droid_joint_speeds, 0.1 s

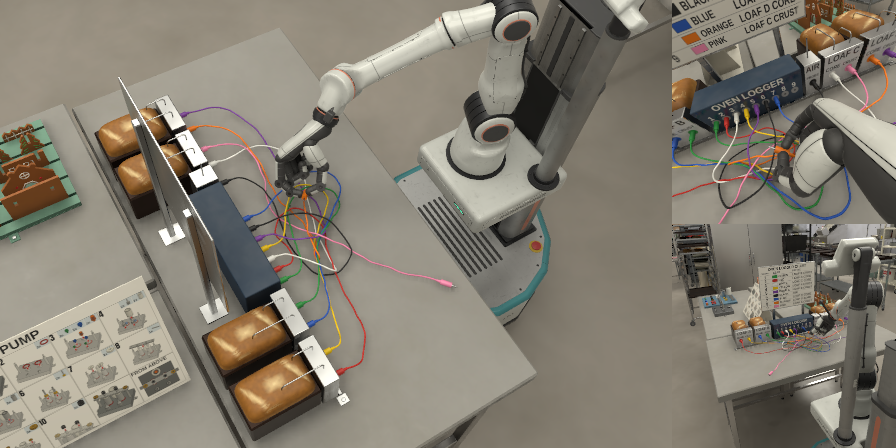R joints 22 -1 123 39 42 -16, 596 -35 78, 17 68 -71, 80 -52 -30, 0, tips 25 52 154, 26 79 157, 9 64 89, -15 61 79, -31 60 72. Torso joints 351. Base. Camera 1070 799 1583, -29 -42 -86, -86 51 4

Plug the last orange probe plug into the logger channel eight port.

[-0.16, -0.11, 0.07, -0.50, -0.39, 1.32, 1.00, 0.000, 0.000, 0.000, 0.000, 0.000, 0.000, 0.000, 0.000, 0.000, 0.000, 0.000, 0.000, 0.000, 0.000, 0.000, 0.000, 0.000, 0.000, 0.00]
